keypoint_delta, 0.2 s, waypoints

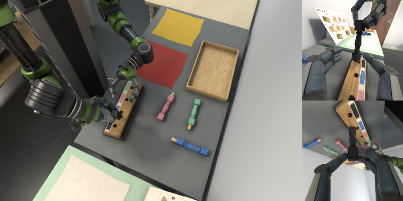R -149 637 311, 37 81 46, -72 -6 69, 21, tips 0 -19 145, 12 20 146, -12 19 146. L -115 706 400, -9 12 -99, -99 4 10, 50, tips 0 34 146, 12 -33 146, -12 -33 146. Base. Camera 841, 0 88 48, 100 0 0

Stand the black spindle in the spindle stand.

R495491513480514483501520461t500511497i500490497m500490497 L500500500505500500496501501t500500499i500499500m500500500
